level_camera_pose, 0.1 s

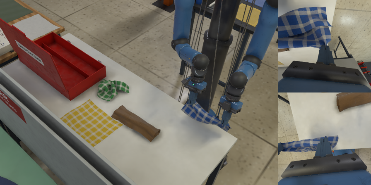R 299 1111 1007, -9 95 -31, -75 14 64, 2. L 442 1111 879, -14 92 -36, 67 -18 -72, 2. Base. Camera 1305, 2 72 69, 100 -3 0
R575778502491595469425514564002 L610778470486592464567482428002 B500500500

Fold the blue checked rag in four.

R572782499492596472425513565000 L608782467487593465567483428000
